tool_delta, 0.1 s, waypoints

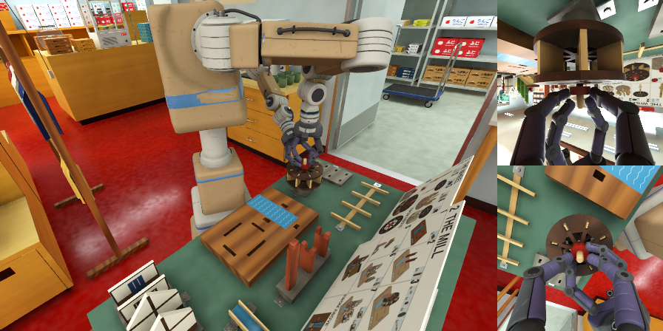R 179 458 727, 0 100 1, -93 0 37, 21, tips 0 -19 146, 0 18 146. L 178 478 732, 23 42 -88, 97 0 26, 27, tips 0 22 146, 0 -22 146. Base. Camera 597, -2 55 84, 100 4 0

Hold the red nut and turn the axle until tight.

R500500501500500609501t500500499i500500500 L500500500500500500485t500492498i500512496 B500500500
